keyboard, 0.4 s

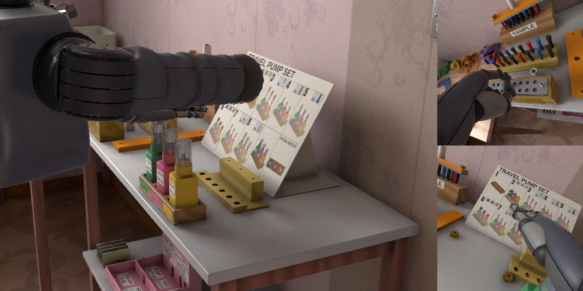R -116 480 1425, 24 85 46, 78 -45 43, 28, tips 55 104 74, 26 141 101, 4 153 102, -17 144 98, -40 123 85. L -380 390 1678, 0 100 -1, -53 -1 -85, 0, tips 33 -78 95, 29 -110 121, 5 -41 64, -10 -38 59, -22 -37 55. Base. Camera 1413, 0 34 94, 100 -1 0

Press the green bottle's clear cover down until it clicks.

R> d1 f17 s2
